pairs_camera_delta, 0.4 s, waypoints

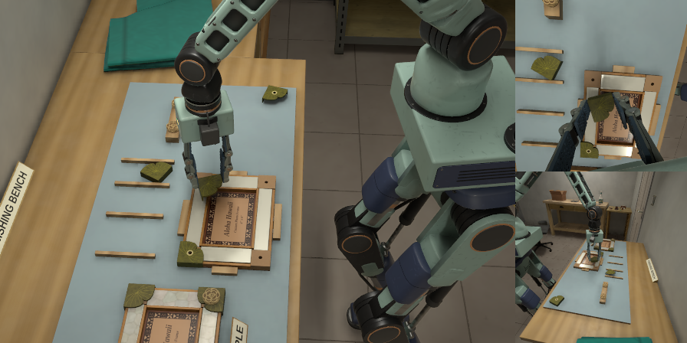R -94 5 1288, 0 67 74, 96 -20 18, 47. Base. Camera 1037, -1 -67 -74

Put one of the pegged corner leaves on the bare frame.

position x=-14 y=-25 z=+29 rotation rx=+0.1 ry=+10.7 rz=+11.5 grip=-8 | base forward=+0 left=+0 turn_left=+0.0
